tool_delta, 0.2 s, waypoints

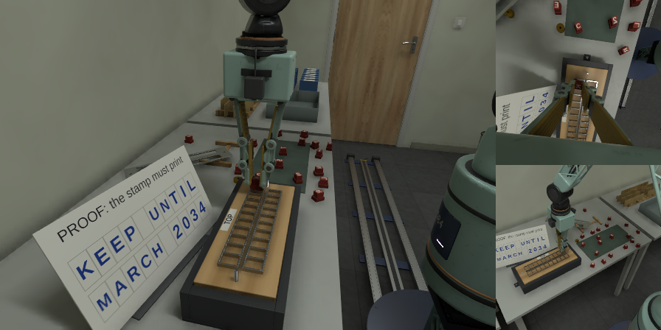R 26 297 577, 1 100 0, 98 0 -22, 18. Base. Camera 413, 1 43 90, 100 -3 0

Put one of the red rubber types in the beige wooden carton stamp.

R501501501500500499491 B500500500
